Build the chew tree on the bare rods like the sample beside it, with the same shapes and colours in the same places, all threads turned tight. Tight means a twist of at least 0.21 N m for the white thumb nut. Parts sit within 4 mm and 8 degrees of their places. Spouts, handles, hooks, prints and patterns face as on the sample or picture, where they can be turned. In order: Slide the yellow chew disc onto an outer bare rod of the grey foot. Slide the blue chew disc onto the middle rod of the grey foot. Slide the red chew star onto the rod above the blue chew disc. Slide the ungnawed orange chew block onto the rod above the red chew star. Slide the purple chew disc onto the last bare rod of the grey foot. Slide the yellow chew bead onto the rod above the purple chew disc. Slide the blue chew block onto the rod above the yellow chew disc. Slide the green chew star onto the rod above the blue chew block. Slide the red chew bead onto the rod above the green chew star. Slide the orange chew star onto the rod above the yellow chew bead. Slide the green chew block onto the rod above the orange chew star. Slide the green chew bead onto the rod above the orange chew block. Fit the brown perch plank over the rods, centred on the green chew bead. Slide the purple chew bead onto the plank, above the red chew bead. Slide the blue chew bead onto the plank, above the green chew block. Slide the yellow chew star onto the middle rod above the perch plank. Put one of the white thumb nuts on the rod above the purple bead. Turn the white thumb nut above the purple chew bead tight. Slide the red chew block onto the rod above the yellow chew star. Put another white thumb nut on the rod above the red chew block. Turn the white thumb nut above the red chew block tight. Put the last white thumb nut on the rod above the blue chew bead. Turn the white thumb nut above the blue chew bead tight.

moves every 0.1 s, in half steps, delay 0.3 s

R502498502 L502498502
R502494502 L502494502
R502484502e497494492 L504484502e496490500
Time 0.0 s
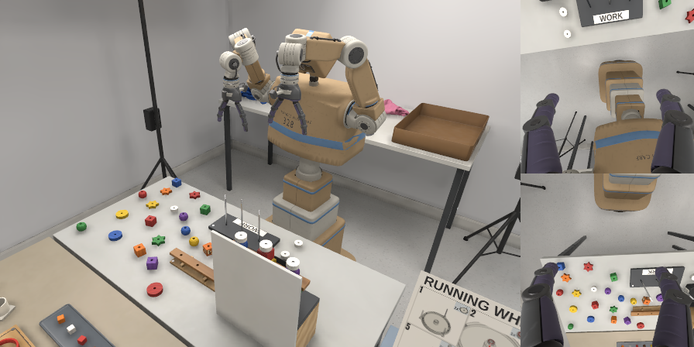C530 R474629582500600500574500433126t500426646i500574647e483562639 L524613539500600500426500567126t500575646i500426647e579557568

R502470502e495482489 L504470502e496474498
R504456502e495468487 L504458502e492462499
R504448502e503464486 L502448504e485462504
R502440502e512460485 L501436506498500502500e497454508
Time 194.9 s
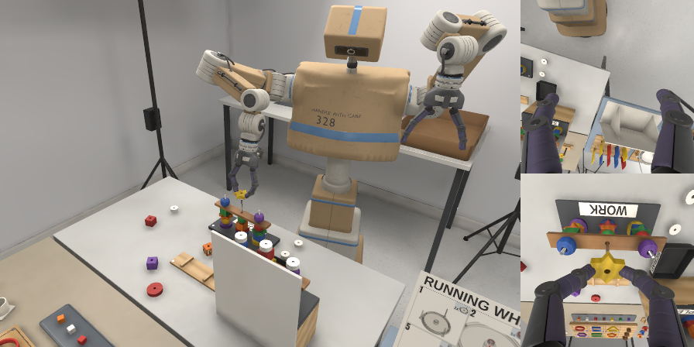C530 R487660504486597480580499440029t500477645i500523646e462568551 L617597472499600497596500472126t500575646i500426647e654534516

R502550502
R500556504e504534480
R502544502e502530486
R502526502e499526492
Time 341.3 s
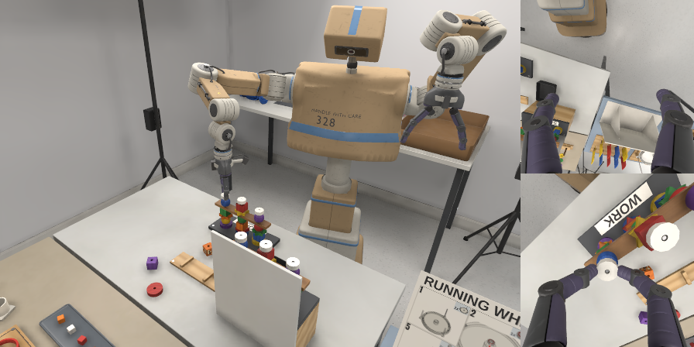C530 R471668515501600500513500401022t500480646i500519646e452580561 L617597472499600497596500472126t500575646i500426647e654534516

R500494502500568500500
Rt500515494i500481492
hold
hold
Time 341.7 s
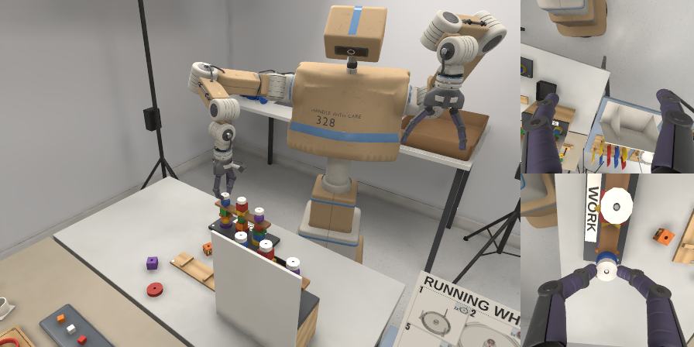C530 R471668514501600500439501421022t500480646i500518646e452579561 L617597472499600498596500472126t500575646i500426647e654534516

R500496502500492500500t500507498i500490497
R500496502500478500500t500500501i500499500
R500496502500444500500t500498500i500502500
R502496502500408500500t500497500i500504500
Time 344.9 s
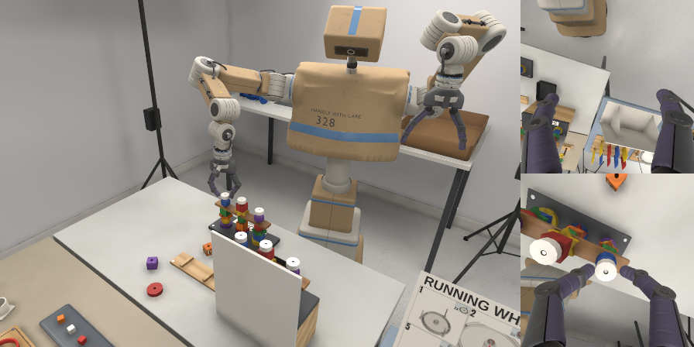C530 R471668514500600501401500515033t500475646i500524646e454575560 L617597472499600497596500472126t500575646i500426647e654534516

R502498500500448500500e507488495
R506498501500452500500e524460486
R508496501500460502500e540434480
R504494502e534448486
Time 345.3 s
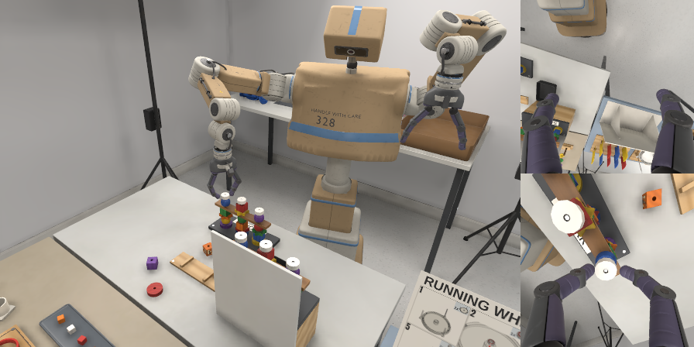C530 R471668514500600500410500455033t500475646i500524646e454574560 L617597472499600497596500472126t500575646i500426647e654534516

hold
hold
hold
R502498502500500500500
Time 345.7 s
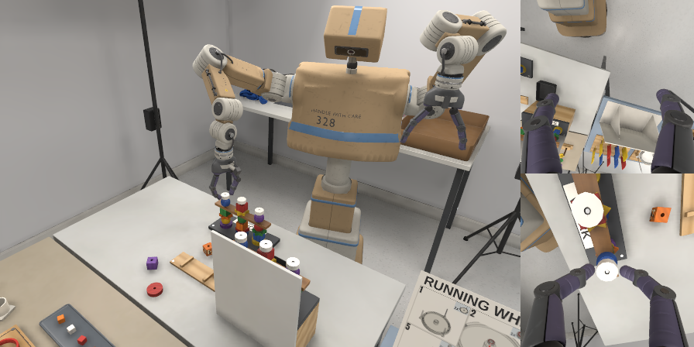C530 R472668514499600500420500440033t500475646i500524646e459565558 L618597472499600497596500472126t500575646i500426647e654534516

Rt500503500i500497500
R502496502500506500500t500505500i500491500
R498496502500514500500i500496500e494512499
R498498502500548498500t500502499e479534506
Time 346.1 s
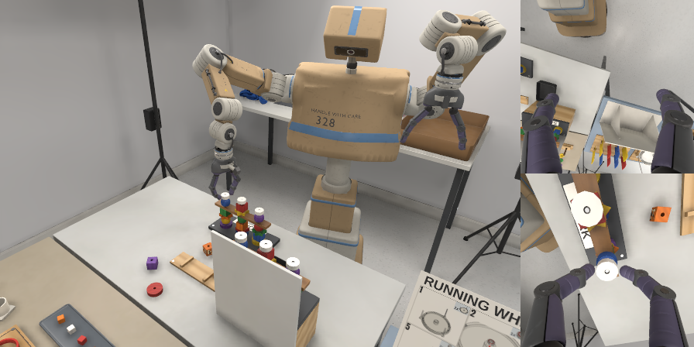C530 R472668515500600500420500440032t500475646i500524646e459565558 L617597472499600497596500472126t500575646i500426647e654534516

R500500502500586500500t500513495i500483493e469556509
R500498502500610500500t500524490i500469485e471558507
R500498502500614500500t500527487i500464480
R502496502500616502500
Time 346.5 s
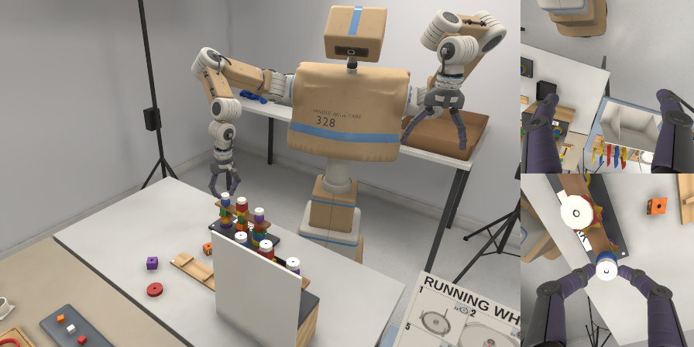C530 R471668515501600500408501460027t500478646i500521646e457568559 L618597472499600497596500472126t500575646i500426647e654534516

R502496500500616502500t500528487i500465481
R502496500500616500500e500508496
R502496500500616500500
R500496500500616500500e502502496
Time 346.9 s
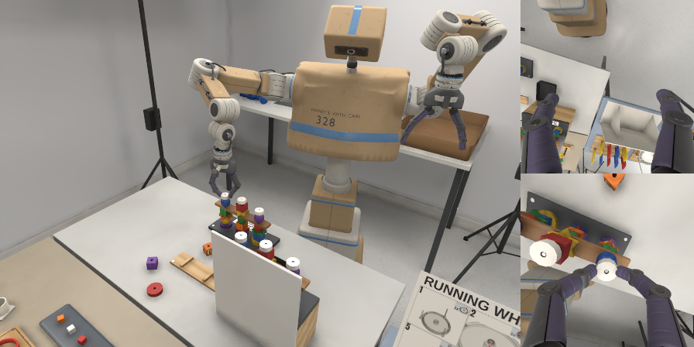C530 R471668515500600500408500539021t500480645i500518645e453576560 L617597472499600498596500472126t500575646i500426647e654534515

R500496500500614502500
R500496500500616502500
R500496500500616500500
R500496500500616500500e498508498
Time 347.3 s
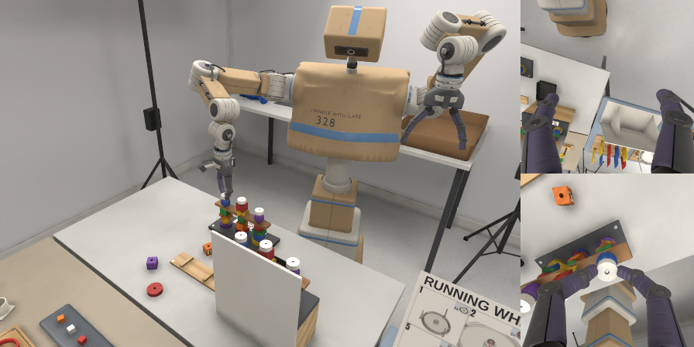C530 R471668515501600500465500594021t500481645i500518646e452578561 L617597472499600497596500472126t500575646i500426647e654534516

R500496500500616500500i500463479e505492494
R500496500500618502500
R500496502500618502500
R500498502500616500500e500506498
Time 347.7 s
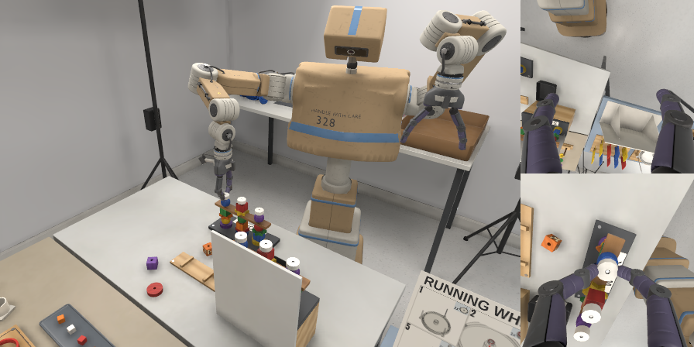C530 R471668515501600500553499585021t500482645i500519646e452579560 L617597472499600497596500472126t500575646i500426647e654534516

R500498500500616500500e504492496
R500496500500616500500
R502496500500616502500
R500498500500616502500e500504496
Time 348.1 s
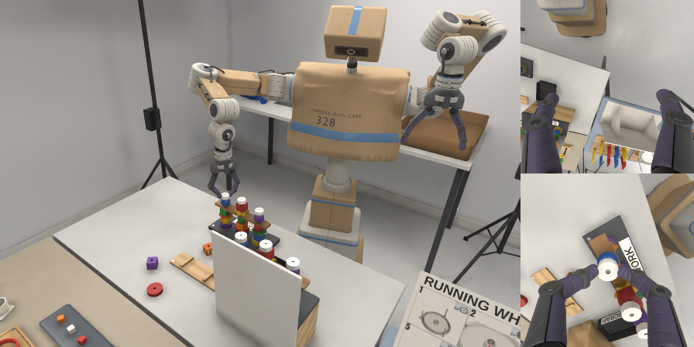C530 R471669515501600501598499520021t500482645i500519646e452579561 L617597472499600497596500472126t500575646i500426647e654534516

R500496500500616500500e502492498
R500496500500596500500
R500498500500574500500
R500498500500558502500e500500498
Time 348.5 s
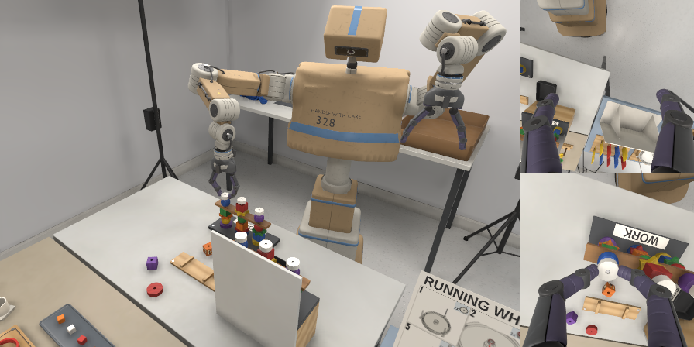C530 R471668515500600501582500443021t500482645i500519646e452580561 L617597472499600497596500472126t500575646i500426647e654534516

R500496500500554502500
R500496500500552502500
R500498500500552500500
R500498500498552500500e502496498
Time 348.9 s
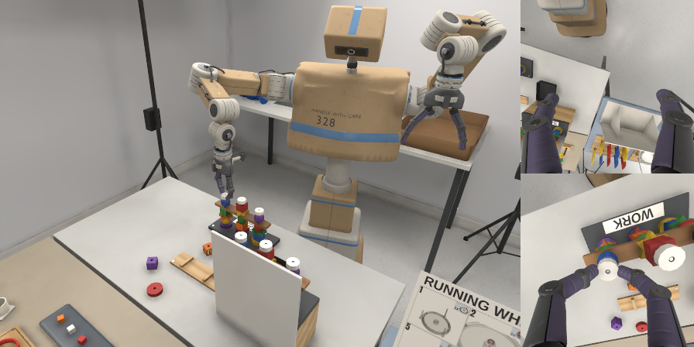C530 R471669515500600500551500414021t500482645i500519646e452580561 L617597472499600497596500472126t500575646i500426647e654534516

R500498500500552500500
R500498500500552500500
R500498500500552500500
R500498500500554502500
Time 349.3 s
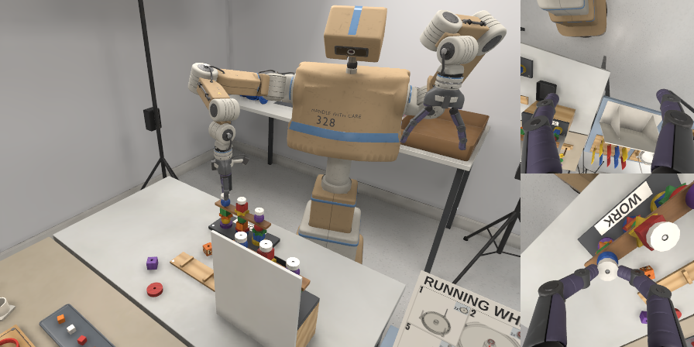C530 R471669515500600500513500401021t500481645i500519646e452580561 L618597472499600497596500472126t500575646i500426647e654534516

R500498500500552502500
R500498500500542500500
R500498500500530500500
R500498500500522500500
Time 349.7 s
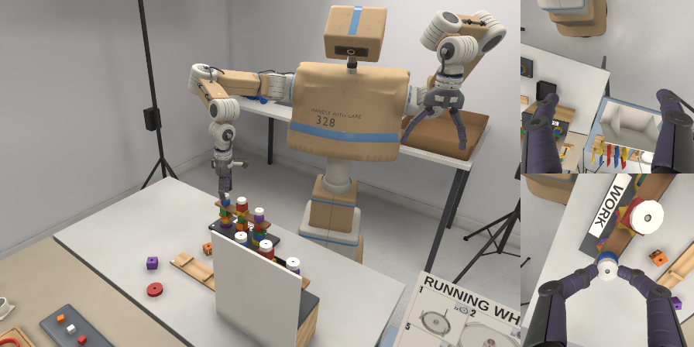C530 R471669515500600500477500403021t500481645i500519646e452581560 L617597472499600497596500472126t500575646i500426647e654534516

R500498500500518500500e505494494
R500498500498518500500
R502496500498518502500
R502498502500498500500
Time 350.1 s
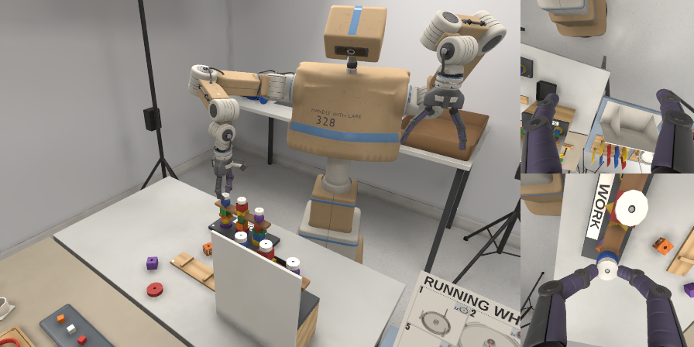C530 R471669515500600501462501408021t500481645i500519646e452582561 L617597472499600497596500472126t500575646i500426647e654534516

hold
hold
hold
hold
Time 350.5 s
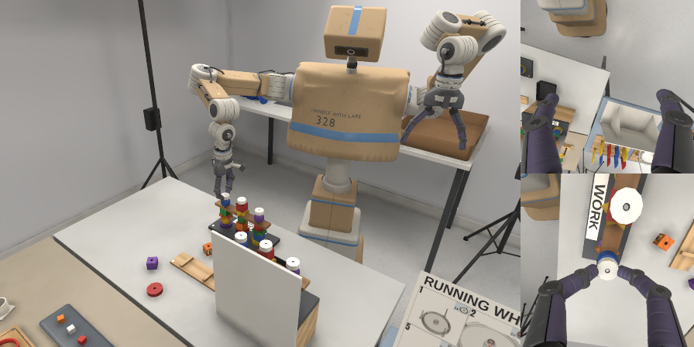C530 R471669515501600501459501409021t500481645i500519646e452581561 L617597472499600498596500472126t500575646i500426647e654534516

R502496502t500520491i500469485
Rt500508497i500487496e505494494
R502494500t500499500i500501500
R502492502t500497500i500503500e507486495
R502484502t500496500i500505500
R500472502t500485500i500516500
